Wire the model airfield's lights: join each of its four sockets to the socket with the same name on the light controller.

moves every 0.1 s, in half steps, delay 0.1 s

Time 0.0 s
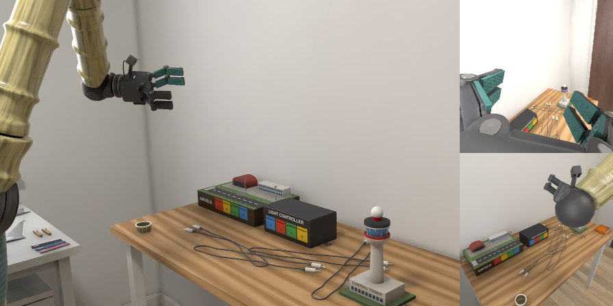C512 R465531605598507481480541411112e422452522

hold
R499506503502500503500
R499516507502500508500
R501530513503500517500
R500542521504500528489e545520498
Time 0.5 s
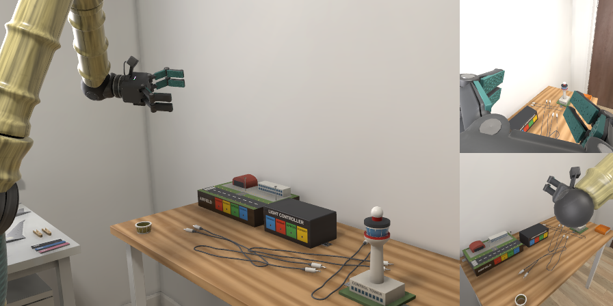C512 R465536607597516481476541412110e425453523

R500552525506500535500e559528499
R502564529508500539486e563532501
R503574533508500539500e565538509
R501580538508500539486e568544514
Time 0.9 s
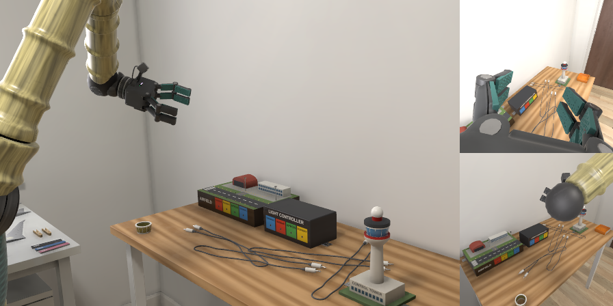C512 R465548613590540482466538414090e438460524

R501588543508498539500e569548520
R502594545508498539487e570554522
R502598545508500539500e569560525
R501602546509500541488e569566525
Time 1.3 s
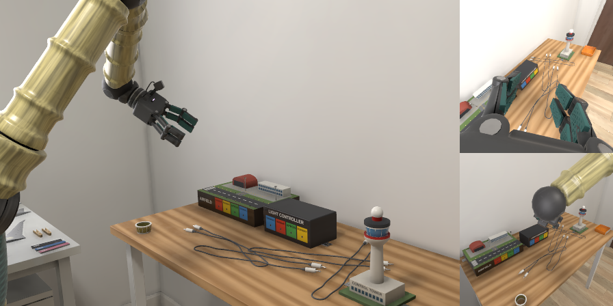C512 R466568622575565485455532416067e452472529

R500604548509498541500e569570525
R501606546508498539488e570574522
R501606543508500539500e568578519
R500604541509500541500e565582513
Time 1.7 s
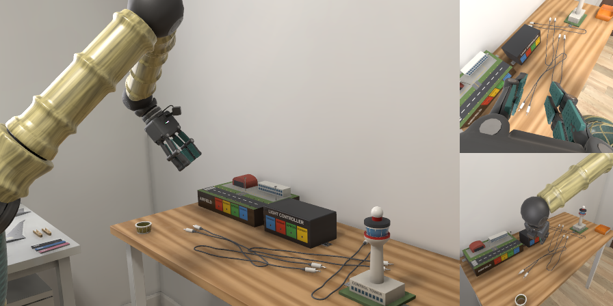C512 R466591632553584489447522418045e467487535

R500602537509498541500e564584507
R500598532508498539500e563586501
R500592528508500539500e560588496
R499586523509500541500e558588488
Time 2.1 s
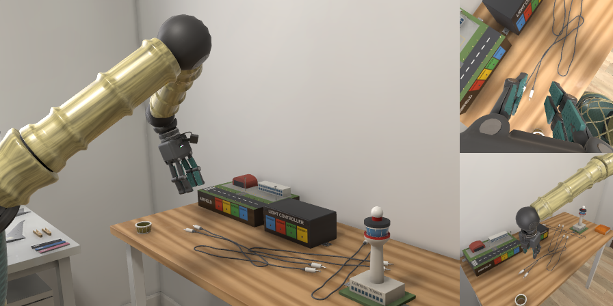C512 R466614640522597495442509419045e479506537

R499578519510500538500e551582485
R500570512509500532500e543576487
R499560510506500522500e532562491
R498552508503500514500
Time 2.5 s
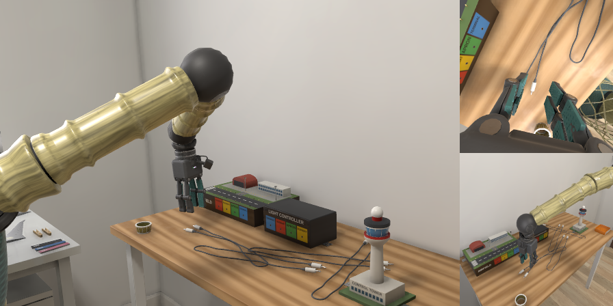C512 R465629643502600499441500419045e488521535

R500542504
R498530501
R497516499
hold
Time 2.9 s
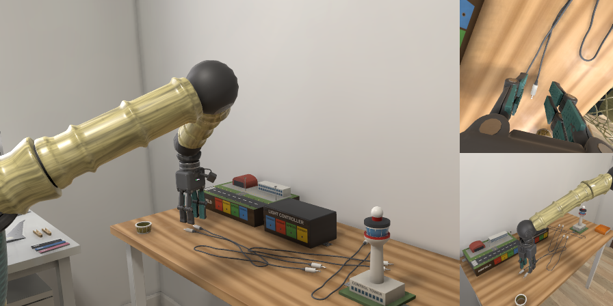C512 R465634643500600500441500419045e489525536

hold
R500500500500498500475
R500508500
R500516500
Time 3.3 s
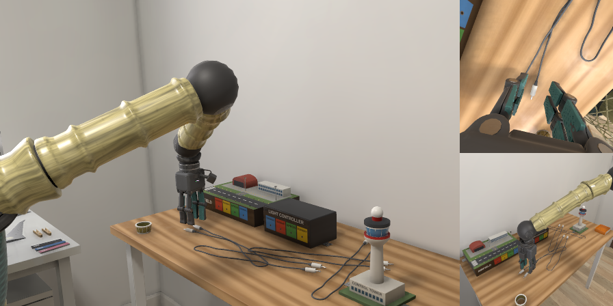C512 R465635643500600500441500419026e490526536

R500524500
R500528500
R500528500500498500500e506520503
R500526500
